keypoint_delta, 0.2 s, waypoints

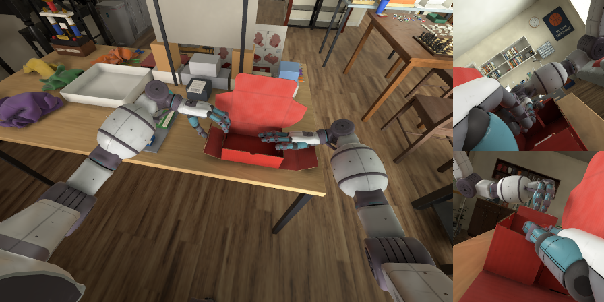R 243 640 466, -52 84 -14, -84 -48 27, 37, tips 74 127 92, 37 178 119, 6 191 123. L -43 518 502, 52 85 -9, -84 53 13, 85, tips 21 2 152, 30 -103 154, 6 -104 155. Base. Camera 630, 0 79 61, 100 0 0

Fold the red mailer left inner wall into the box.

R497511497507503501499501503t500497504i500500500m500498502 L535486495507492500479517504t500497500i500505500m500505500
